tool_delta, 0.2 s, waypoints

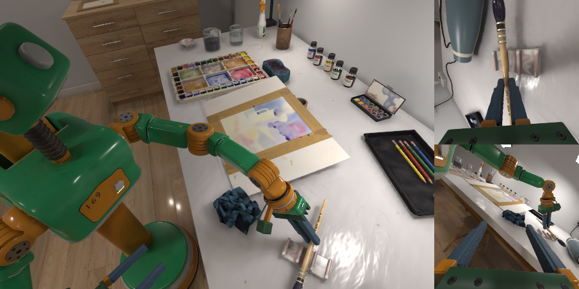R -214 554 151, 65 7 76, 72 -39 -58, 80. L 179 583 195, 52 78 -35, -67 62 40, 10. Camera 624, -7 74 67, 100 10 0

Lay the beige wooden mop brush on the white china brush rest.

R500500500 L498509510500501499490
